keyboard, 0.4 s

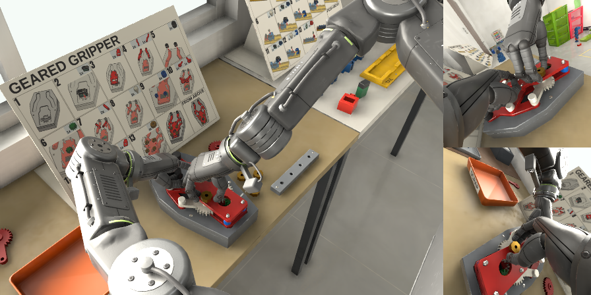R -20 623 467, 1 100 0, -99 1 16, 25, tips 13 20 104, 20 58 105, 6 58 105, -8 33 55, -18 33 50. L -77 648 500, 36 93 -5, -68 22 -70, 0, tips 27 -65 79, 24 -92 102, 4 -33 53, -8 -32 49, -19 -32 46. Base. Camera 701, 1 72 69, 100 -1 0

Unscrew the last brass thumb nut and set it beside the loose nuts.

R> s1
